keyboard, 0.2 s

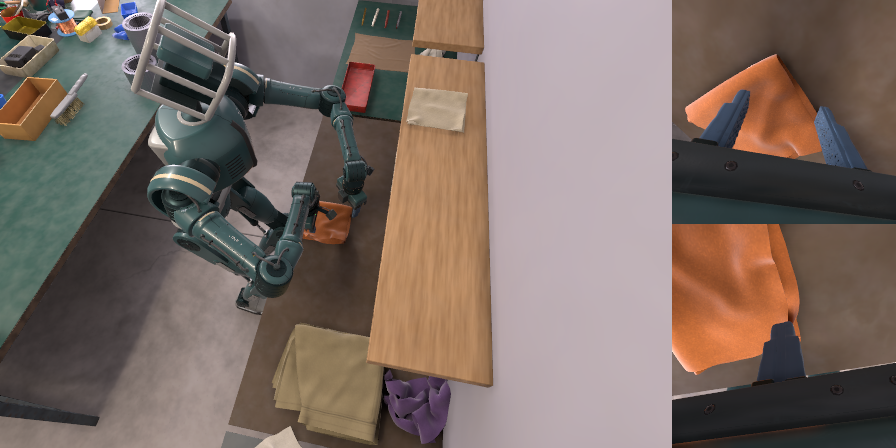R -81 1095 657, 7 100 -1, -17 0 -99, 0. L 46 1069 736, -6 100 7, 55 9 -83, 66. Base. Camera 1929, 0 85 53, 100 0 0

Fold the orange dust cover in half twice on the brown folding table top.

R> f3 L> w5 k1 q7
